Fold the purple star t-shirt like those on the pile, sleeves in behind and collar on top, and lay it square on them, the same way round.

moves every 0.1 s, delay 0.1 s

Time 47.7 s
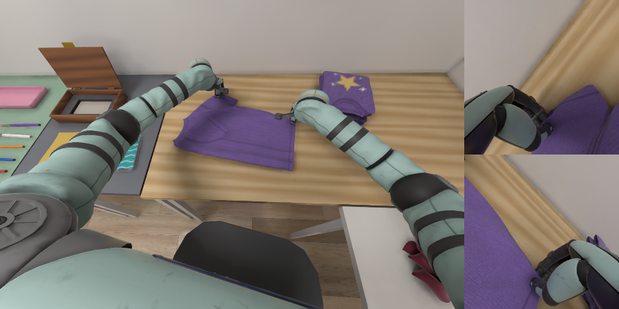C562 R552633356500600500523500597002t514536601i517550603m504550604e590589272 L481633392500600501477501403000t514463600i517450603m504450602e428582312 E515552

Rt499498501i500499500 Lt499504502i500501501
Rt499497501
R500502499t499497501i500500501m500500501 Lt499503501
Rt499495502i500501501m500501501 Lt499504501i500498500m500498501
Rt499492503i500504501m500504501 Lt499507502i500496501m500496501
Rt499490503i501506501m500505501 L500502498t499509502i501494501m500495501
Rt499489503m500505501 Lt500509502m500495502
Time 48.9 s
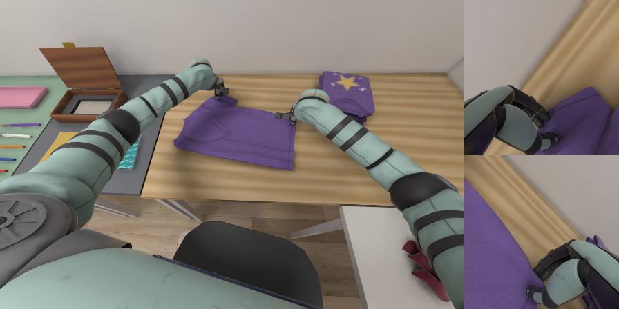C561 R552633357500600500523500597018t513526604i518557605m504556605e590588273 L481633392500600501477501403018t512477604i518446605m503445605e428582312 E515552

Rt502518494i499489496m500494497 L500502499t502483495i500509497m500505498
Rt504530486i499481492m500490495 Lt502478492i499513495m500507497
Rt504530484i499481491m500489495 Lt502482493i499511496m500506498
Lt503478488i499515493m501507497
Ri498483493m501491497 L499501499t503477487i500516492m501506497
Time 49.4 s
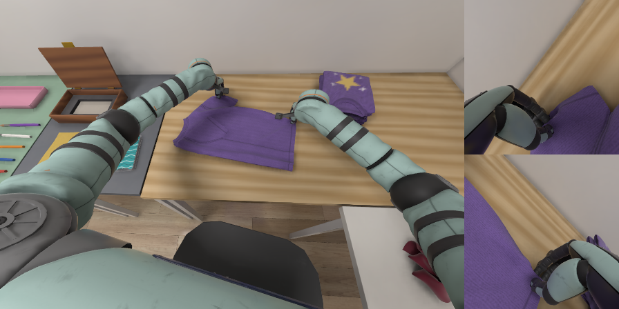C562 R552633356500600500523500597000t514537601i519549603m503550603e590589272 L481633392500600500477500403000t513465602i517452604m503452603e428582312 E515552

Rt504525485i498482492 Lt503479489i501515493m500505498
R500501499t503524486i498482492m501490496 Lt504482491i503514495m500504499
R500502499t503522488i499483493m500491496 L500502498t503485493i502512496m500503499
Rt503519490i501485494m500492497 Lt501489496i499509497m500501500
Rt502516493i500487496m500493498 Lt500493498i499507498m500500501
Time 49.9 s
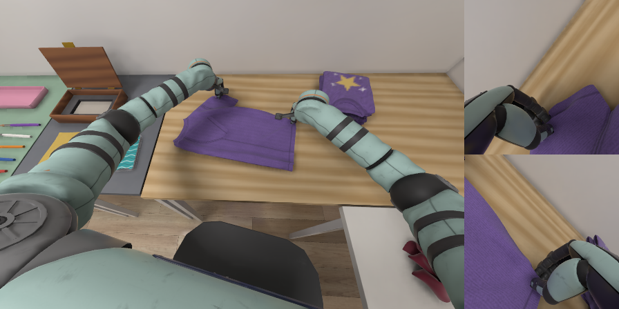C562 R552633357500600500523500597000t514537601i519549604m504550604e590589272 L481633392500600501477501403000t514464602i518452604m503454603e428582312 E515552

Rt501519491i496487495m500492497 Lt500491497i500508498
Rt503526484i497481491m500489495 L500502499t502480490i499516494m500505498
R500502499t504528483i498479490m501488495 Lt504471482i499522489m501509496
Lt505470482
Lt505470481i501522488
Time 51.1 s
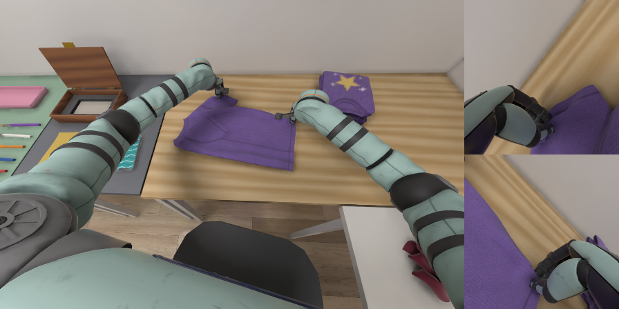C562 R552633357500600500523500597000t514537602i517549604m505548605e590589272 L481633392500600501477501403000t515464603i519452605m506456603e428582312 E515552

R501496498502500499500 L500488498
R500494498503500499500 L500485497503500499500
R499493498504500500500 L500484495503500499500
R500493498504500499500 L499484494503500499500
R501494498504500499500 L498483494504500499500
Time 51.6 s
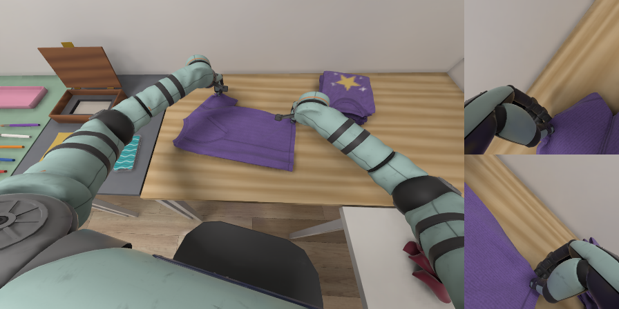C562 R551631356501600505523495597000t514536602i517549604m505548605e591589270 L481627391501600505477505403000t515464603i519452605m506456603e424581311 E515552

R500495497505500499500 L499483493504500499500
R500494496505500499500 L498482492505500499500
R500495496505500499500 L498482489505500499500
R499495496506500499500 L497483488504500499500i497524487
R499495495506500498500 L498486488504500499500
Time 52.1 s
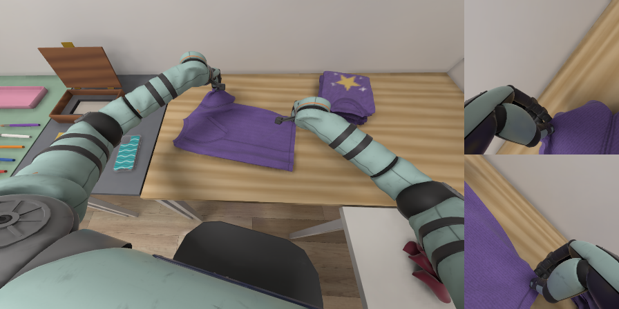C562 R552629355503599514523485596000t514537602i517549604m505548605e593591268 L480618387503599514477514404000t515464603i519452605m506456603e417581308 E515552

R500496495505500498500 L497488487505500499500
R500496495505500499500 L497488486505500499500
R500495495506500499500 L496489485505500499500
R499495494506500499500 L497490483505500499500
R499496493506500499500 L496491482504500498500
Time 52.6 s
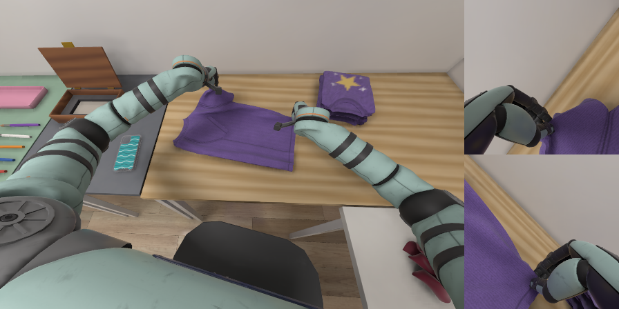C562 R551627353506597525522474594000t514537602i517549605m505549605e595593265 L478611381505597523478524405000t515464603i519452605m506456603e410582304 E515552

R499496493505500498500 L496492481504500498500
R499496493505500498500 L496493481505500499500
R499497494506500499500 L496494481505500499500e488501491
R499498494506500499500 L496495481505500499500
R499499493505500499500 L496497481505500499500
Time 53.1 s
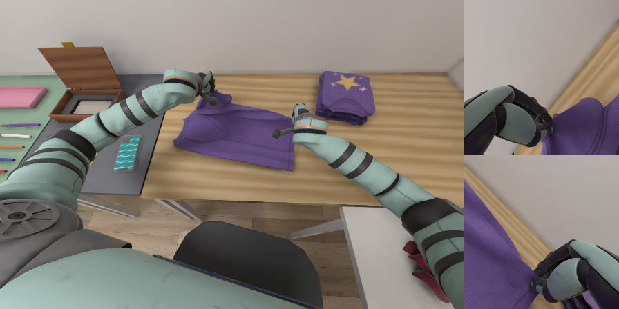C562 R551625351508593535521464591000t514537602i517549605m505549605e596596261 L476608371508594532479533408000t515463603i519452605m506456603e403583299 E515552

R499499494505500499500e502502496 L496499482505500499500
R499499494505500498500e502502497 L496501482504500499500
R499499494505500498500e501503496 L496502481504500499500
R499500494505500499500 L496504481504500499500
R499500495505500499500 L496505481504500499500
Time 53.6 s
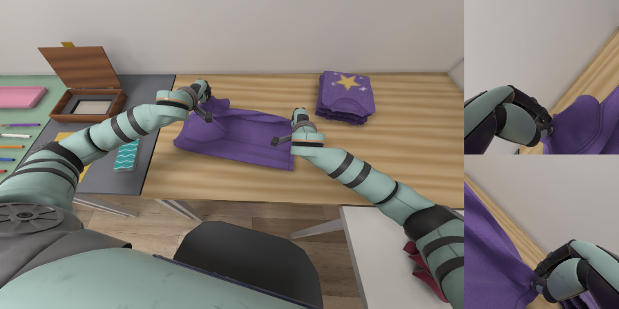C562 R550625348511589544520455587000t514537602i517549605m505549605e597598258 L474608361510591541479542411000t515463603i519452605m506456603e397586291 E515552

R499500495505500499500 L497506481505500499500
R499500494505500499500 L497506482505500499500
R499500495506500499500 L497507483504500499500
R499501495505500499500 L497508483504500499500
R500501495504500499500 L497508484504500500500e495505487
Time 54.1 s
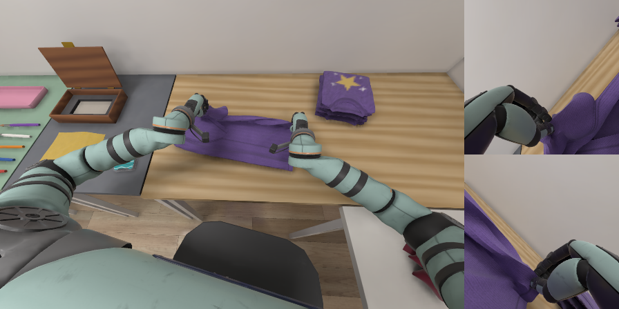C562 R549625346512584552519446582000t514537602i517549605m505549605e597600255 L472612352512587548480549415000t515463603i519452605m506456603e393591282 E515552

R500501495505500499500 L497509486504500500500e495504489
R499501495504500499500 L497510487503500499500
R499501496504500499500 L498511488503500499500
R499501496504500499500 L498512488503500499500
R500502496503500499500 L498513489503500499500
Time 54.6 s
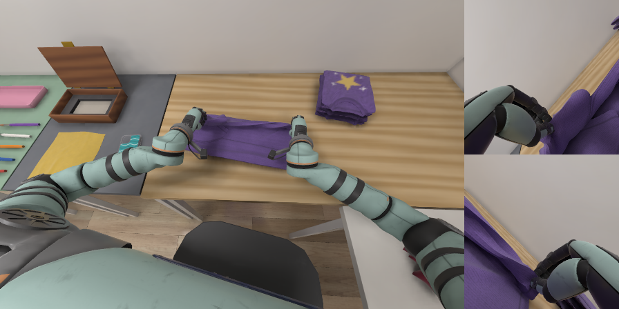C562 R549626344514580559518440578000t514537602i517549605m505549605e597602252 L470617345513583554481555419000t515463603i519452605m506456603e390594275 E515552

R500502496503500499500 L498512490503500500500
R500502496503500499500 L499512491503500500500
R500502497503500500500 L499511493
R500501497503500500500 L499510494502500500500
R500500498t504529482 L499507495
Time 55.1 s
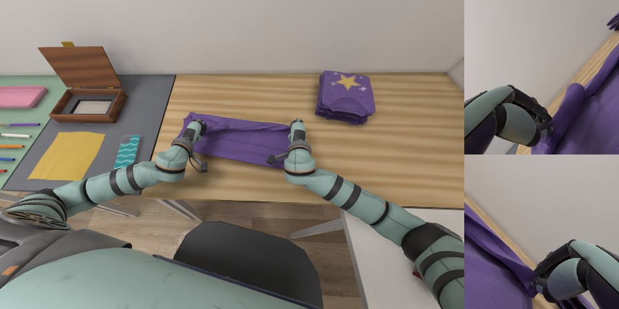C562 R549628343515576563517435574000t514537602i517549605m505549605e597604251 L469625340513580558482559422000t515463603i519452605m506456603e390598268 E515552

R500500498 L499505496501500499500
R500499498501500500500
hold
hold
hold
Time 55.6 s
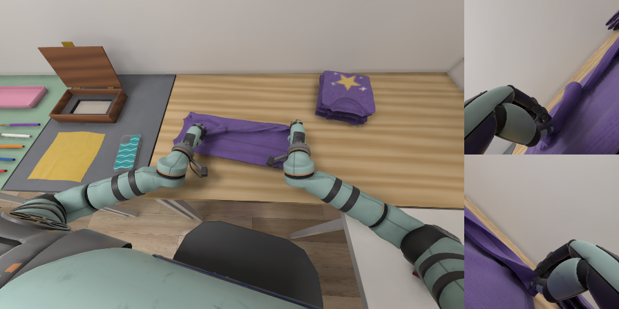C562 R549628342515575565517433573000t514537602i517549605m505549605e597604250 L469627339514579559482561423000t515463603i519452605m506456603e390599265 E515552

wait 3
Lt502474484i498522489m499507496
L500498498t500491495i498508496m499496500e500498503
L500497497t498513501i499491500m499485502
L500496497t499522502i500485500m498481502
L500497497t499525502i501483500m498483501
L500497496501500500500t499514501i501491500m499493500
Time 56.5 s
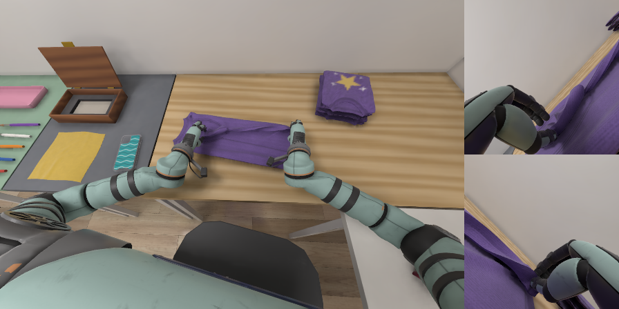C562 R549629342515575565517433573000t514537602i517549605m505549605e597604250 L469627338514579559482561423024t513477604i517441605m504440605e389599266 E515552

Lt500504500i500498500
L500497497
Lt500499500
hold
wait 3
L499497496
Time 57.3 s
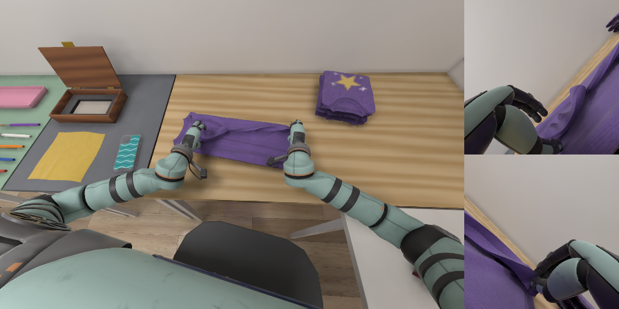C562 R549629342515575565517433573000t514537602i517549605m505549605e597604250 L469626337514579560482562423036t513485604i517436605m503436605e389599265 E515552

L498495492499500501500
L497493489
L497491488498500500500
L497491490497500501500
L497490493497500501500
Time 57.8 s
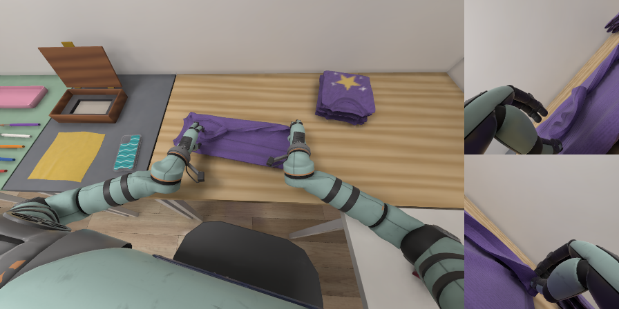C562 R549628342515575565517433573000t514537602i517549605m505549605e597604250 L467624333514580558482560422036t513485604i517436605m503436605e387597263 E515552

L498488496496500501500
L498488497495501502500e495489510
L497487498494501502500
L496485499494500501500
L496484499494500501500
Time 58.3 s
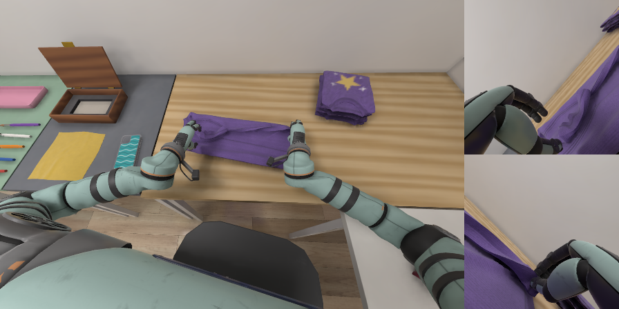C562 R549629342515575565517433573000t514537602i517549605m505549605e597604250 L466619331512585551479552417036t513485604i517436605m503436605e384593265 E515552

L496484499494501502500
L497486500495501502500
L497488500496500501500
L498493500
hold
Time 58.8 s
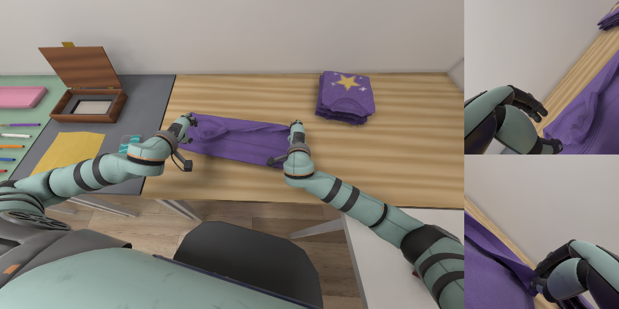C562 R549629342515575565517433573000t514537602i517549605m505549605e597604250 L463612331510590541478543412036t513485604i517436605m503436605e382587270 E515552

hold
R500498499498500500500
R500498498496501500500t502520489i499484493m499492496
R500498497495501501500t500501499i500497498m499501499e501497504
R500498497493500502500t499487502i501506500m499507500
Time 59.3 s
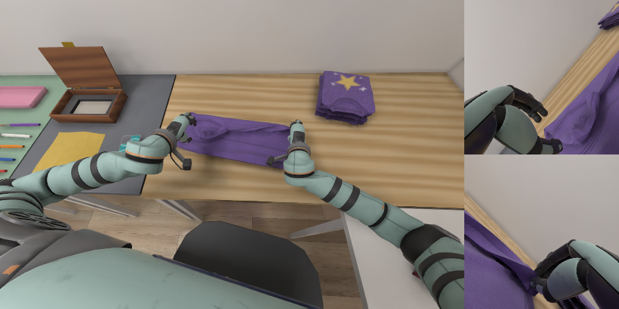C562 R549629342515577562517436575000t513537602i516549605m505549605e596604250 L463611331510591541478542412036t513485604i517436605m503436605e382586270 E515552

R500498497492500502500t500485503i502508501m499508501
R500498496491500502500t500484502i502508501m499507501
R500499496490500503500t500493501i501503501m500503501
R499499497490500503500t500499500m500501500
R499499497491500502500
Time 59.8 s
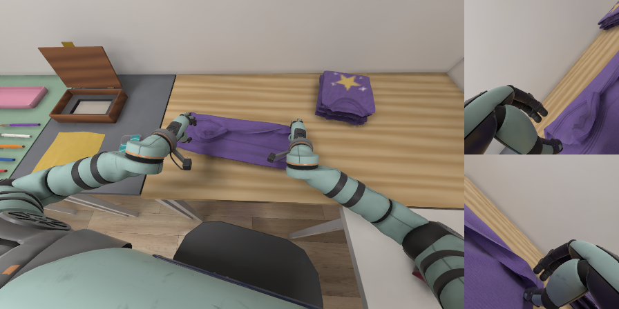C562 R548629340512586549520449584024t513521605i518557605m503557606e597603251 L463611331510591541478542412036t513485604i517436605m503436605e382586270 E515552

R499499496491500502500
R499499495490500502500
R499499495490500502500e499496505
R499499495491500503500e499496506
R499499494491500503500e498498505
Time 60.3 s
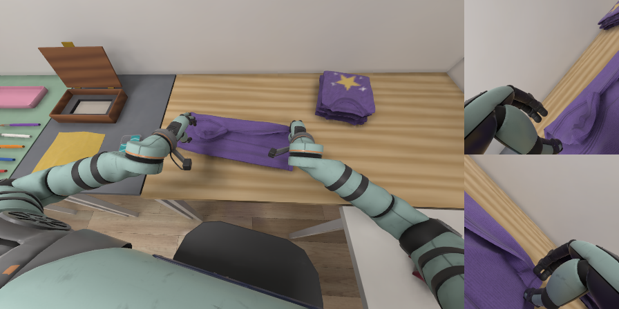C562 R547630338508594533521466592023t513522605i518557606m503557605e596602254 L463611331510591541478542412036t513485604i517436605m503436605e382586270 E515552

R499499494491500502500
R498499494492500502500
R498499493493500502500
R499499493493500501500
R499499493494500501500
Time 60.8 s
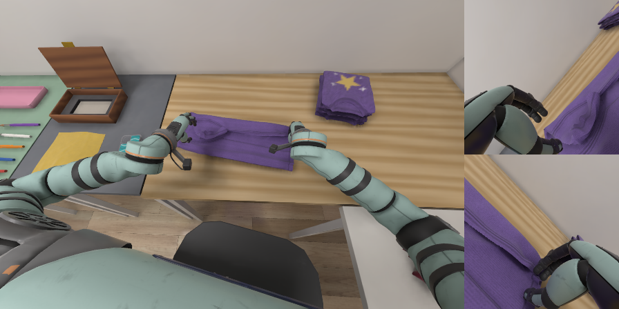C562 R546630334504598517523482596023t513522605i518557606m503557605e595602255 L463611331510591541478542412036t513485604i517436605m503436605e382586270 E515552

R498499493495500502500
R498499492494501502500
R498499492494501501500
R498499493495500501500
R499499494496500501500
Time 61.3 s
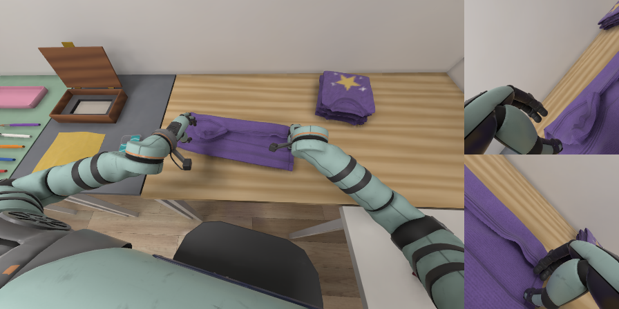C562 R545630330502600506523494597023t513522605i518557606m503557605e593603255 L463611331510591541478542412036t513485604i517436605m503436605e382586270 E515552

R499498495496500501500
R499498495
R500499497499500500500
hold
R500498499
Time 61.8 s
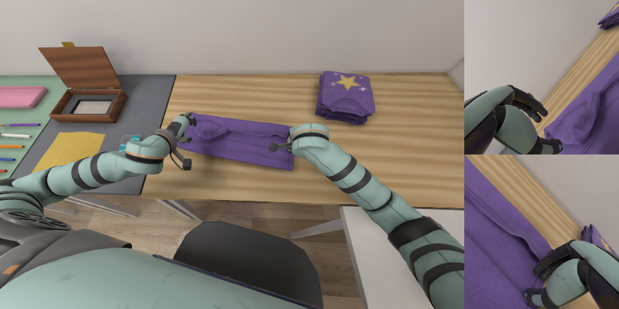C562 R544631328501600500523500597023t513522605i518557606m503557605e592604255 L463611331510591541478542412036t513485604i517436605m503436605e382586270 E515552

hold
hold
R500495496
R499491493
R498487491500499501500e502498501
R498484491
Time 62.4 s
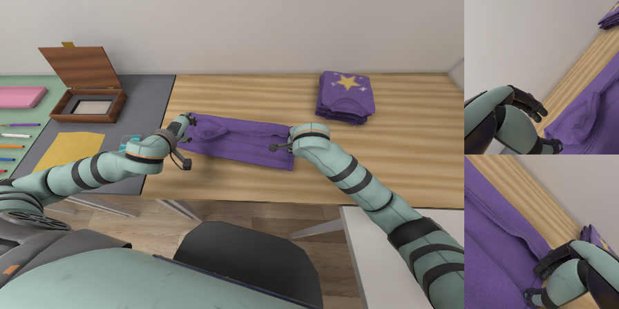C562 R544629327500600500523500597023t513522605i518557606m503557605e592604255 L463611331510591541478542412036t513485604i517436605m503436605e382586270 E515552

R498483492500498500500
R498483493
R499482494500498500500
R499482495500497500500
R498482495
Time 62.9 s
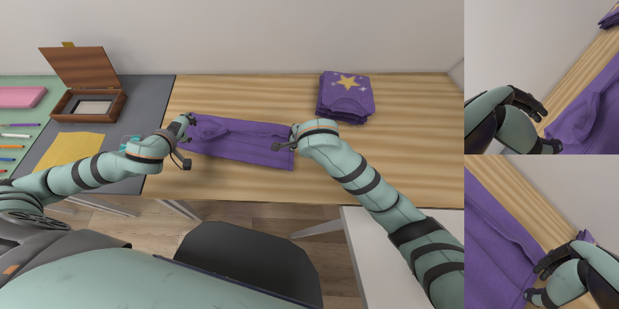C562 R543620323500600500520500598023t513522605i518557606m503557605e592603256 L463611331510591541478542412036t513485604i517436605m503436605e382586270 E515552

R499482496500498500500
R499484497500498500500
R500486498
R500491499500499500500
hold
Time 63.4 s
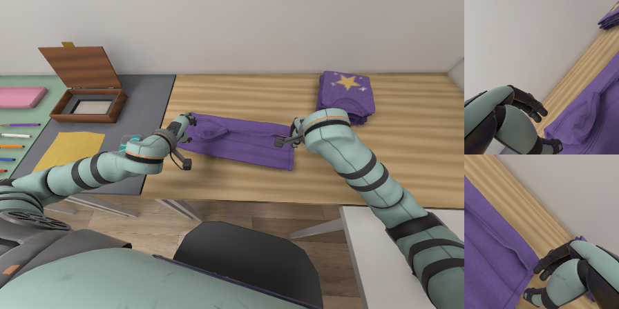C562 R542612321500600500517500599023t513522605i518557606m503557605e591602258 L463611331510591541478542412036t513485604i517436605m503436605e382586270 E515552

hold
hold
L501498501499502501500t500506500i500494500m500494500
L502498503498505501500t500508500i500492500m500492500
L502498506498507502500
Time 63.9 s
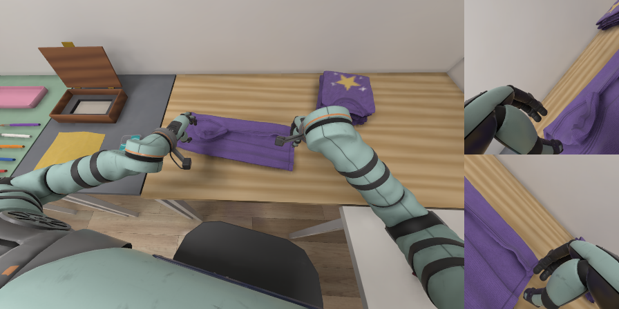C562 R542611322500600500516500599023t513522605i518557606m503557605e591602259 L464611332511591540475541412042t513488604i517433605m503433605e382586271 E515552

L503498508497509502500
L504498509496510502500
L504499510496511503500
L504499510496512503500
L504498510496512503500
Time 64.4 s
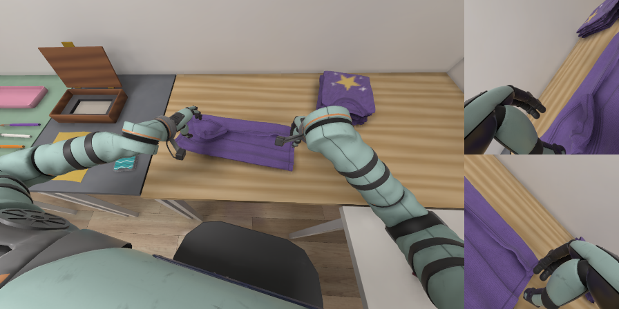C562 R542611322500600500516500599023t513522605i518557606m503557605e591602258 L465612337513594531458534416052t513493604i517429605m503428605e380576277 E515552

L504498510495513503500
L505499510495513503500
L505499509496512502500
L505499508496512502500
L505499508496512503500
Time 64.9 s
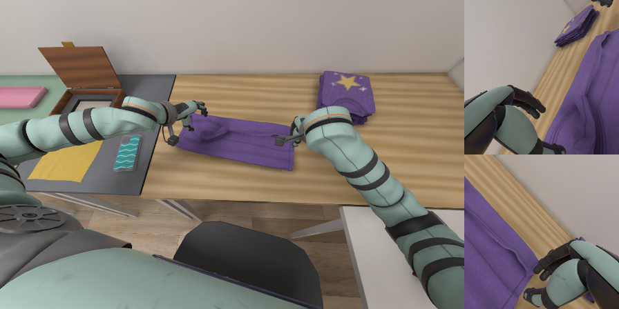C562 R542611321500600500516500599023t513522605i518557606m503557605e591602258 L468612342514597520437524426052t513493604i517429605m503428605e380565284 E515552

L504499509495512503500
L505499508495512503500
L505499508496512503500
L506501507497512504500
L506502507497513504500
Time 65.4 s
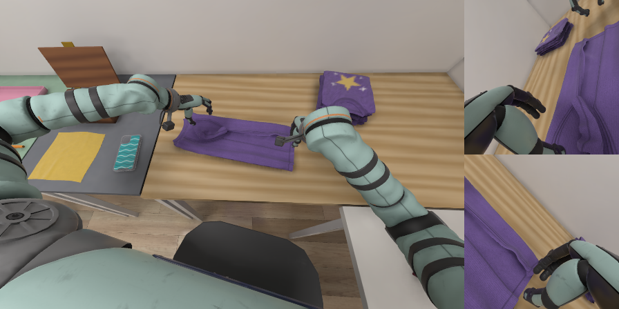C562 R542611321500600500516500599023t513522605i518557606m503557605e591602258 L470613347511599509420514441052t513493604i517429605m503428605e384558292 E515552

L506504507497513504500
L507506507498512505500
L507508506498512505500
L507510504498512504500
L506510503498512504500
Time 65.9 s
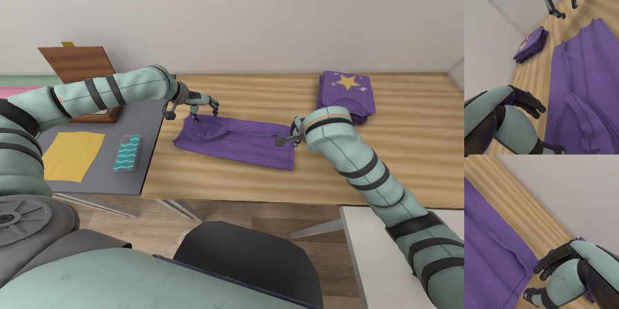C562 R542611321500600500516500599023t513522605i518557606m503557605e591602258 L473617351504600502408505462052t513493604i517429605m503428605e391560299 E515552

L504511501499510504500
L502513499500506502500
L501513498500502501500
L500511497
L500508497
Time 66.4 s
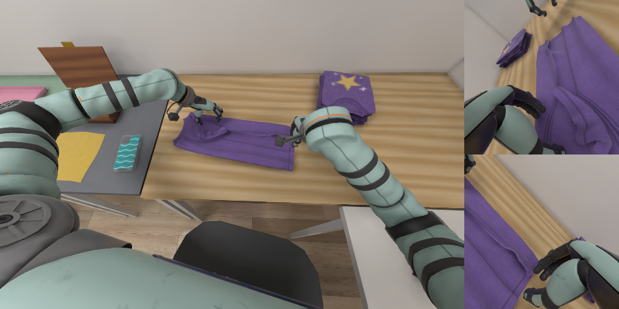C562 R542611321500600500516500599023t513522605i518557606m503557605e591602258 L474625352500600500404500473052t513493604i517429605m503428605e396565302 E515552

hold
L501500498
hold
hold
L500498498
L500499496
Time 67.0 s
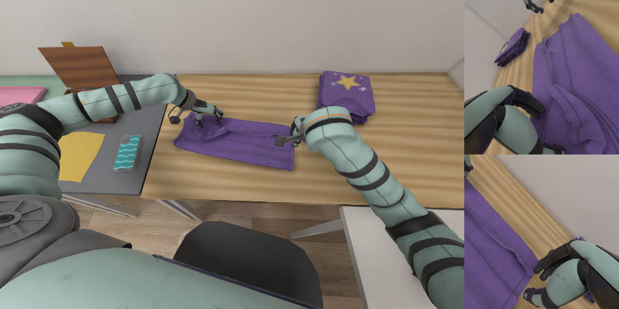C562 R542611321500600500516500599023t513522605i518557606m503557605e591602258 L474627351500600500404500473052t513493604i517429605m503428605e396567302 E515552

L501500493
L501501492
L501501491
L501501490
L501501490
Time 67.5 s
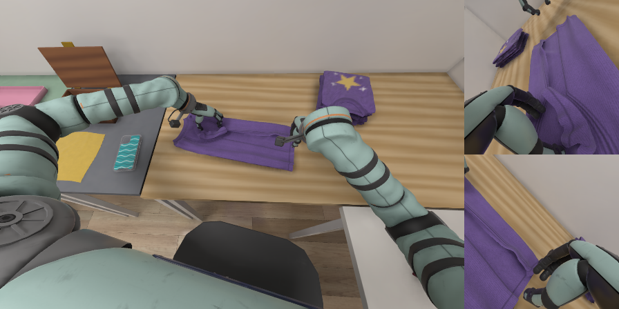C562 R542611321500600500516500599023t513522605i518557606m503557605e591602258 L474628348500600500404500473052t513493604i517429605m503428605e395567301 E515552

L501500490
L501499490
L502499490
L502500490
L501500490
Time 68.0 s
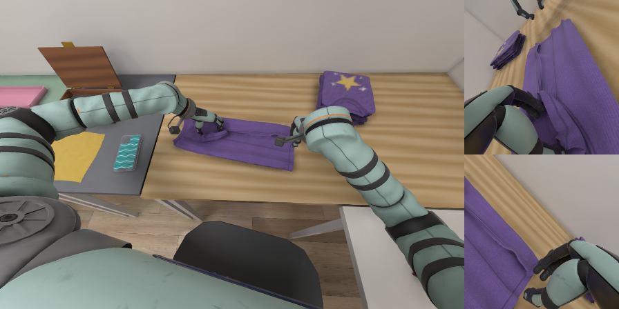C562 R542611321500600500516500599023t513522605i518557606m503557605e591602258 L475629343500600500404500473052t513493604i517429605m503428605e394566299 E515552

L501499490
L501499489
L501499490
L502499490
L502500489
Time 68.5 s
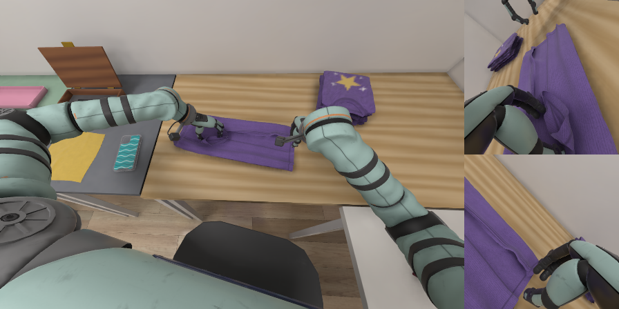C562 R542611321500600500516500599023t513522605i518557606m503557605e591602258 L475629338500600500404500473052t513493604i517429605m503428605e392566298 E515552

L501500489
L501499490
L501498490
L501499491
L501499492
